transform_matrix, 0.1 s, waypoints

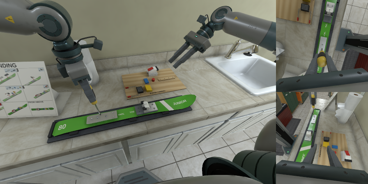R 577 -328 228, 0 66 -75, 100 0 0, 44. L 451 103 208, 0 0 -100, -94 -34 0, 29. Base. Head -14 46. Camera 134 -20 524, 67 -16 -72, -23 -97 0
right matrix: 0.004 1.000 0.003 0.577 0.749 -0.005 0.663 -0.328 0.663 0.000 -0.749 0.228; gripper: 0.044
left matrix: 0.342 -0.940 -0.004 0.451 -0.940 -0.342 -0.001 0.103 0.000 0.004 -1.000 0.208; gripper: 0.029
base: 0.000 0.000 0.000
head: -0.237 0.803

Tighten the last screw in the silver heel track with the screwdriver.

right matrix: 0.006 1.000 0.004 0.577 0.754 -0.007 0.657 -0.327 0.657 -0.001 -0.754 0.228
left matrix: 0.919 -0.394 0.001 0.450 -0.394 -0.919 -0.001 0.111 0.001 0.000 -1.000 0.207; gripper: 0.000
head: -0.236 0.800
